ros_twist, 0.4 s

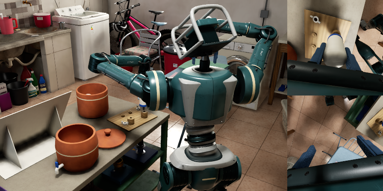R 332 -119 359, 0 0 -100, 0 100 0, 110. L 400 202 150, -1 1 -100, -80 -60 0, 49. Base. Camera -1153 465 865, 90 -15 -41, -16 -99 0

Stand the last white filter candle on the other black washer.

right_twist: {linear: {x: 0.000, y: 0.000, z: 0.000}, angular: {x: 0.00, y: 0.00, z: 0.00}}
right_gripper: {position: 0.110}
left_twist: {linear: {x: 0.095, y: 0.180, z: 0.153}, angular: {x: 0.00, y: 0.00, z: 0.13}}
left_gripper: {position: 0.040}
cmd_vel: {linear: {x: 0.000, y: 0.000}, angular: {z: 0.000}}
